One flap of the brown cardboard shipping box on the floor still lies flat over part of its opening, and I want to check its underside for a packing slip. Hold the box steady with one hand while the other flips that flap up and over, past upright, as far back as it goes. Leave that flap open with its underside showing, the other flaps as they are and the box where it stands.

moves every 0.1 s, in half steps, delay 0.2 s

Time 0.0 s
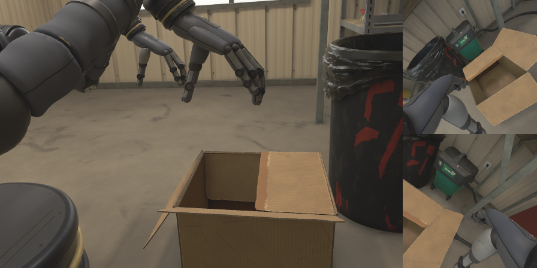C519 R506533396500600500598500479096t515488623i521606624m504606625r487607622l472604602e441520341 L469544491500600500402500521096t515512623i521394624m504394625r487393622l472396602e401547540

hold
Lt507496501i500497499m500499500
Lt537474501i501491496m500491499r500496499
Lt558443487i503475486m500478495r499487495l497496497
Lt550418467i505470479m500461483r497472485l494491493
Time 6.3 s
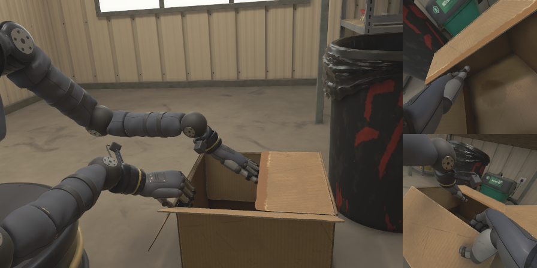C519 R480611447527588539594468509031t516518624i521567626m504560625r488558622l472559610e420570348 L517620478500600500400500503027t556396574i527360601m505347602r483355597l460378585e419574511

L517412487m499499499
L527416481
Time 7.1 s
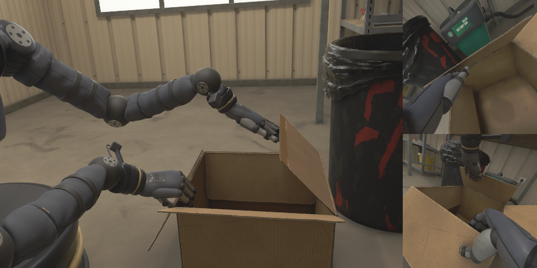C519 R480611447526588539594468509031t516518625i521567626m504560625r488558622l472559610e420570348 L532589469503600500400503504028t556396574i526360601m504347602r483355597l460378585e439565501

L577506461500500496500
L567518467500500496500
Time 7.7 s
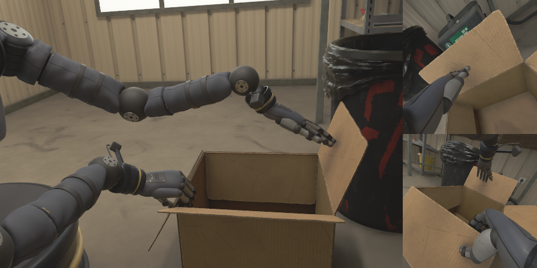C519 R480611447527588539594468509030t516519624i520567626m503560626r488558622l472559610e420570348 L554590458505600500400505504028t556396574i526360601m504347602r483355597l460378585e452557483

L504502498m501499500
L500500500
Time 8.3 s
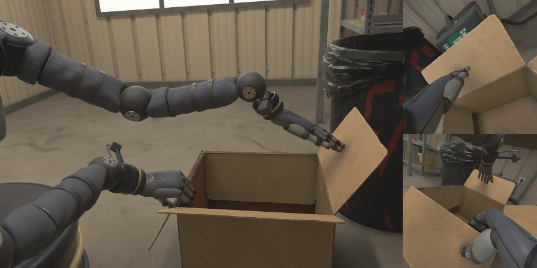C519 R480611447527588539594468509030t516519624i520567626m504560626r488558622l472559610e420570348 L556592456507600500400507504028t556396574i526360601m505346602r483355597l460378585e453556482

L503510499
Rt496509499i500491497 L504512500500502500500
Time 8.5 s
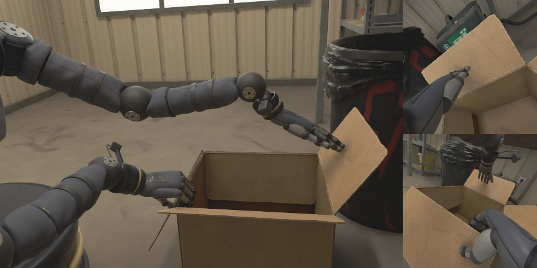C519 R480611447527588539594468509030t516519624i520567626m504560626r488558622l472559610e420570348 L557593457507600500400507504028t556396574i526359601m505346601r483355597l460378585e453556482

L504512500
L503510499
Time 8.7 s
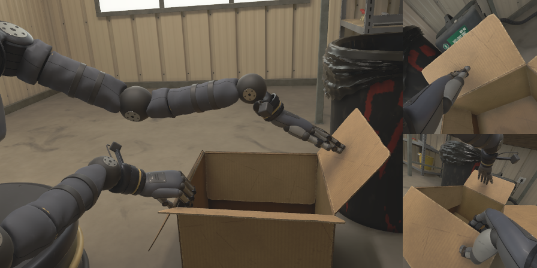C519 R480611447527588539594468509030t516518624i520567626m504560626r488558622l472559610e420570348 L557594457507600500400507504028t556396574i526359601m504346601r483355597l460378585e453556481

L503510499499500497500
L504510500m501501500
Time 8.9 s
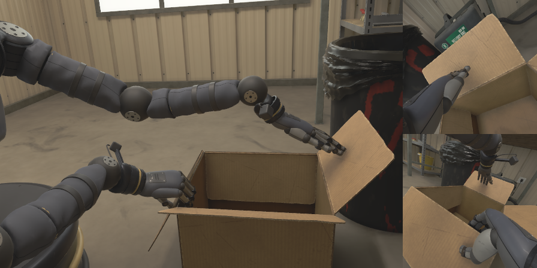C519 R480611447526588539594468509030t516518624i521567626m504560626r488558622l472559610e420570348 L557595457507600500400507505028t556396574i526359601m504346601r483355597l460378585e453556481

L504512500
L503510499500502500500
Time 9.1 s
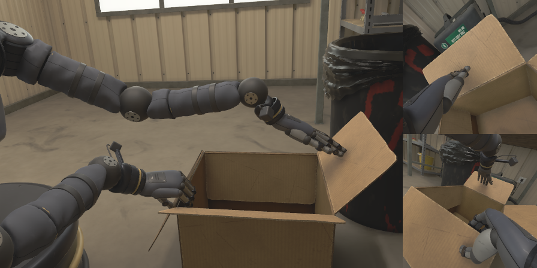C519 R480611447526588539594468509030t516519624i521567625m504560626r488558622l472559610e420570348 L558596457508600499400508505028t556396574i526359601m504346602r483355597l460378585e453557481

L503510499
L504510500
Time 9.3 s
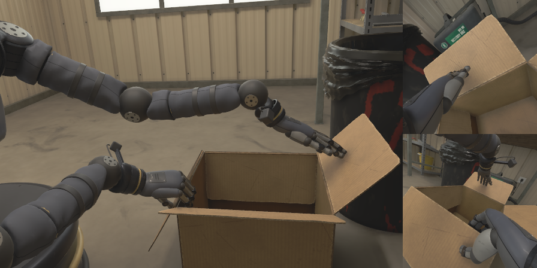C519 R480611447526588539594468509030t516519624i521567625m504560626r488558622l472559610e420570348 L558597457508600499400508505028t556396574i526359601m505347602r483355597l460378585e453557480

L504510500
Rt495509498m500497499 L503510499501502498500
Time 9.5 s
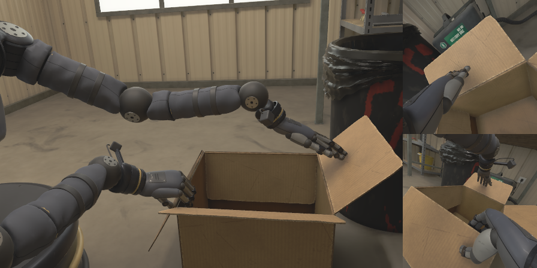C519 R480611447526588539594468509030t516519624i521567625m504560626r488558622l472559610e420570348 L559598457508600499400508505028t556396574i526359601m505347601r483355597l460378585e453556480

L503512499
L504512500
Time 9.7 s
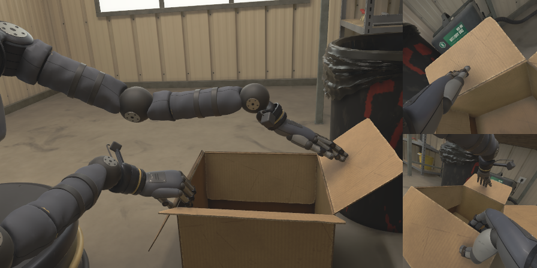C519 R480611447526588539594468509030t516519624i521567625m504560626r488558622l472559610e420570348 L559599457508600499400508505028t556396574i526359601m505347601r483355597l460378585e454556479

L503510502m499500501
L502510501
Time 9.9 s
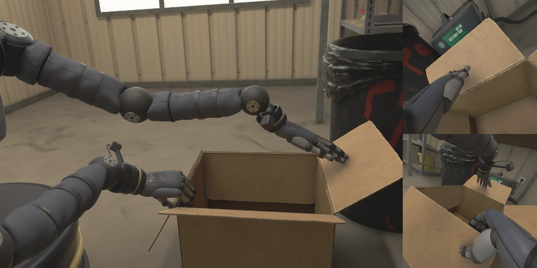C519 R480611447526588539594468509030t516519624i521567625m504561626r488558622l472559610e420570348 L559601456509600500401509506028t556396574i526359601m505347601r483355597l460378585e453557479

L503510499498500499500m499501502
L504510500
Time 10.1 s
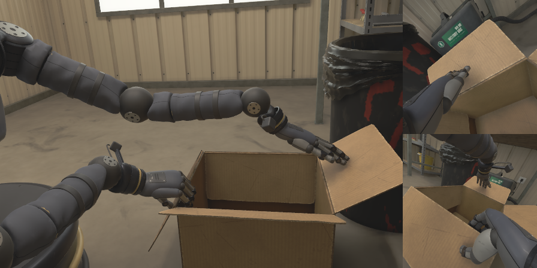C519 R480611447526588539594468509030t515519624i521567625m504561626r488558622l472559610e420570348 L560602457509600500401509506028t556396574i526359601m505346601r483355597l460378585e454556479

L504514500500502500500
R500500500500500500500 L500502500500500500500m500501501
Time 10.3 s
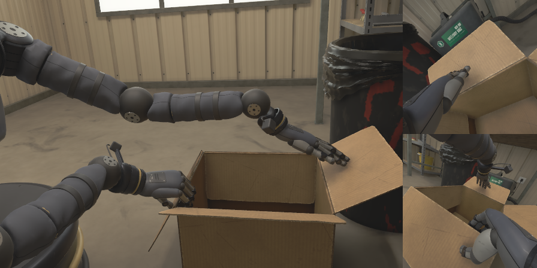C519 R480611447526588539594468509030t515519624i521567625m504561626r488558622l472559610e420570348 L560602457510600499401510506028t556396574i526359601m504346602r483355597l460378585e454556478

R500502500 L496500500501500503500
hold
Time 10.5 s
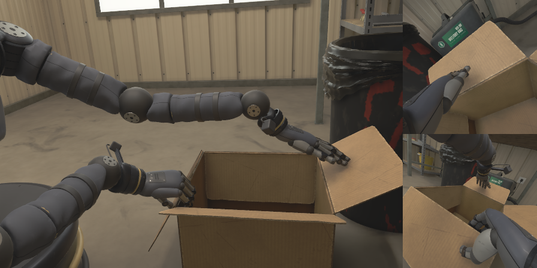C519 R480611447526588539594468509030t515519624i521567625m504561626r488558622l472559610e420570348 L561603457512599499401512507028t556396574i526359601m504347602r483355597l460378585e453557479

hold
hold
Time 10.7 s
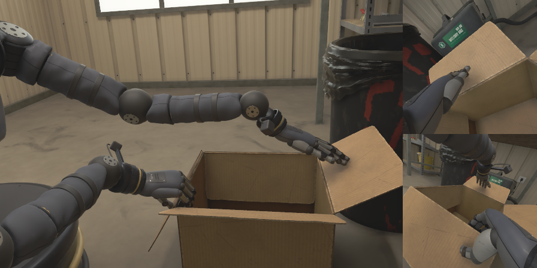C519 R480611447526589539595469508030t515519624i521567625m504561626r488558622l472559610e420570348 L560603457512599499401512507028t556396574i526359601m504346602r483355597l460378585e453557479

Lm501501501
Rt496507499i500492498m500497499
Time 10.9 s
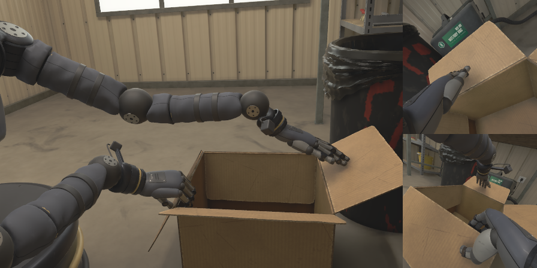C519 R480611447526589539595469508030t515519624i521567625m504561626r488558622l472559610e420570348 L560602457511599499401511507028t556396574i526359601m504346601r483355597l460378585e453557479

Rt498503500i500497500m500499500 L495498502
Rt500499500i500501500m500501500 L484494505
Rt500498500i500502500m500502500r500502500l500502500 L471486511
Rt500497500i500503500m500503500r500504500l500504500 L460478514498500499500i500501500
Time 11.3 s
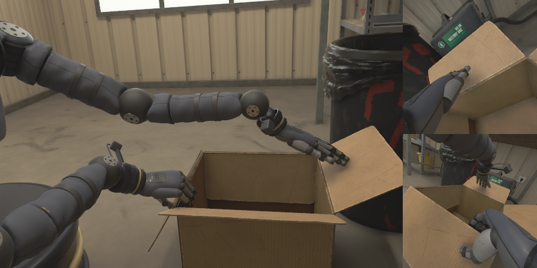C519 R480611446526589539595469508030t515518624i521567626m504561626r488558622l472559610e420570348 L560602457511599499401511507028t556396574i526359601m504346602r483355597l460378585e453557479

R497488501t500496500i500504500m500504500r500505500l500505500 L449470517499502497500i500497496
R493470501t500490500i500511500m500516500r500515500l500511500 L440468521499502497500m500500499
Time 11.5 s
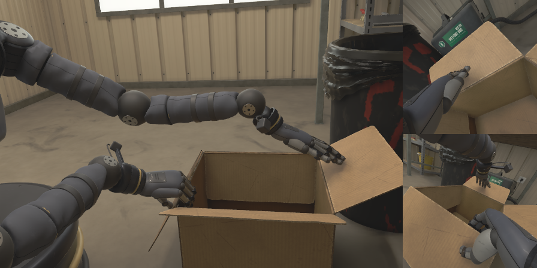C519 R480611447526588539594468509033t516517624i521569626m504562626r488559622l472560610e420570348 L556600458511599499401511507027t556396574i526359601m505347602r483355597l460378585e449562485

R490452501t500484500i500518499m500523499r500522500l500526500 L434464523499500497500
R486444501t500488500m500518499r500525500l499525499e515482494 L433464522499500497500
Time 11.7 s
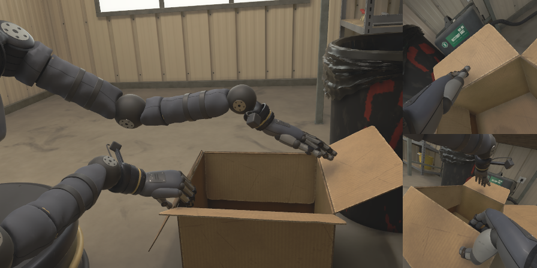C519 R479609447526588539594468509039t515515624i521572626m504565626r488562622l472564610e421570348 L550597460512599499401512507027t556396574i526361602m505347603r483355597l460378585e444565491

R479434504t500496500i500509500m500513499l501517498e518480496 L433464522499500497500m500499500
R469426506e516480500 L434464523498500499500i500501500
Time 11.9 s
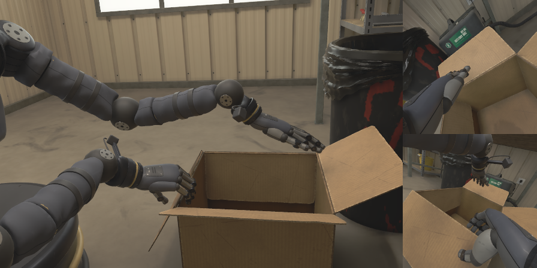C519 R478604447526588539594468509063t515505624i521583625m504581626r488578622l471581611e422568347 L543593462514599499401514507027t556396574i526359601m505347602r483355597l460378585e439568497

R460422510e514482503 L441468519498500499500i501497496
R453422510e513484510 L449472517
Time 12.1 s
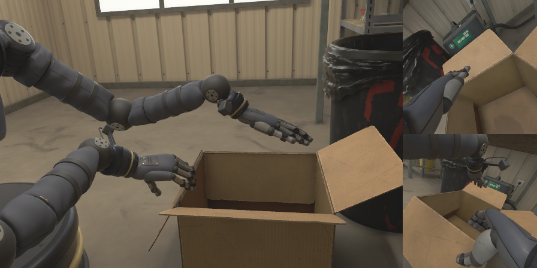C519 R475596447527588539594468509071t515503624i521589625m504588625r488589622l472590609e424566347 L535589465515599499401515507028t556396574i526359601m505346601r483355597l460378585e434569503

R458438509e512488511 L463482513498500499500
R471456507 L476486510
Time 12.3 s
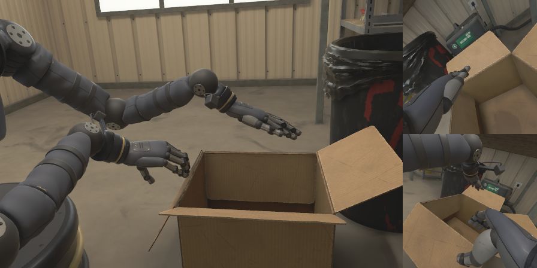C519 R471588448527588539594468509071t515504624i521589626m504590625r488590622l473591609e425564348 L529586467516599498402516507027t556396574i526361602m505346602r483355597l460378585e430569507

R486478504 L488492505i500501500
R496492500 Li500497496
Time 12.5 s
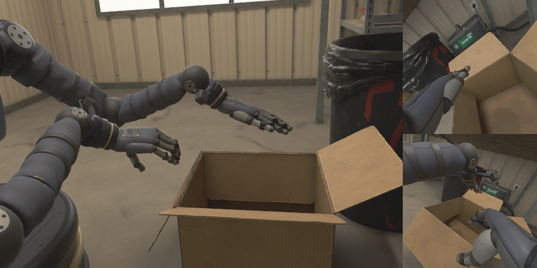C519 R466582449527588539594468509071t515504624i521589626m504590625r488590622l473591609e426563349 L526584468517599498402517507028t556396574i527359601m505346602r483355597l460378585e428569509

L498500499
R500500500
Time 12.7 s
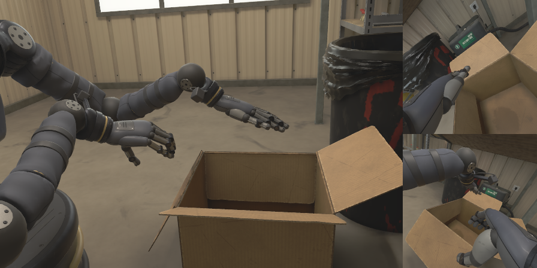C519 R465580449527588539594468509071t515504624i521589626m504590625r488590622l473591609e426563349 L525583469517599498402517507027t556396574i526361602m505346602r483355597l460378585e428569509

L500500500
Li500501500
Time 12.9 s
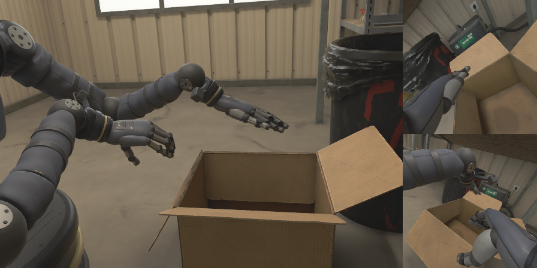C519 R465580449526588539594468509071t515504624i521589626m504590625r488590622l473591609e426563349 L524583469517599498402517507028t556396574i526360601m505346602r483355597l460378585e428569509

Li500497496
hold
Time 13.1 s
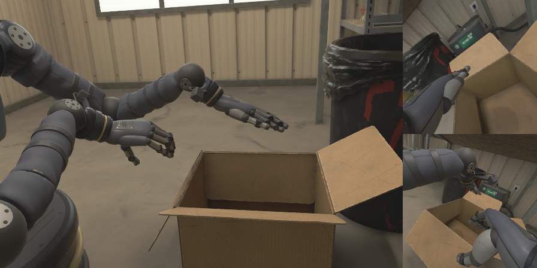C519 R465580449526588539594468509071t515504624i521589626m504590625r488590622l473591609e426563349 L525583469516599498402517507028t556396574i526360601m505346602r483355597l460378585e428569509

hold
hold
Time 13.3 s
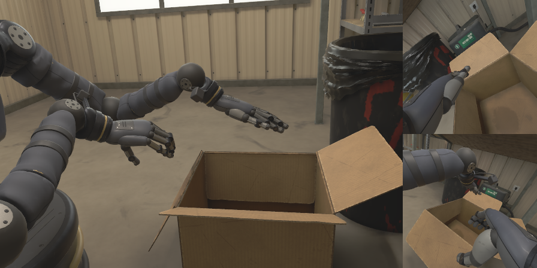C519 R465580449526588539594468509071t515504624i521589626m504590625r488590622l473591609e426563349 L525583469516599498402517507027t556396574i526361602m505346602r483355597l460378585e428569509

hold
Li500501500
Li501497496
hold
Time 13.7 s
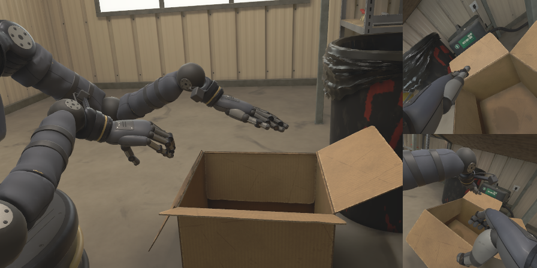C519 R465580449526588539594468509071t515504624i521589626m504590625r488590622l473591609e426563349 L525583469516599498402517507028t556396574i526359600m505346602r483355597l460378585e428569509

hold
Li500497496
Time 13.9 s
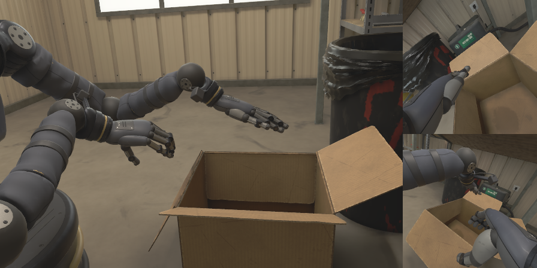C519 R465580449526588539594468509071t515504624i521589626m504590625r488590622l473591609e426563349 L525583469516599498402517507027t556396574i526360602m505346602r483355597l460378585e428569509

Li500501500
Li500497496
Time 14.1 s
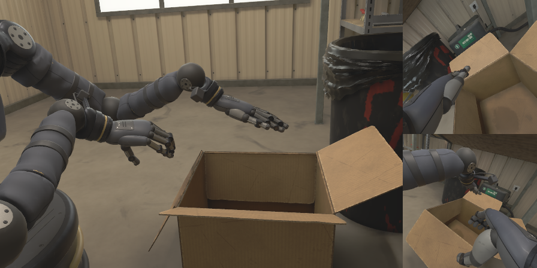C519 R465580449526588539594468509071t515504624i521589626m504590625r488590622l473591609e426563349 L525583469516599498402517507028t556396574i527359600m505346602r483355597l460378585e428569509

hold
hold
hold
Li500501500
Li500497497
hold
hold
Li500500499
Li500500499
Li500500499
Li501497496
hold
hold
hold
Li500497496
done
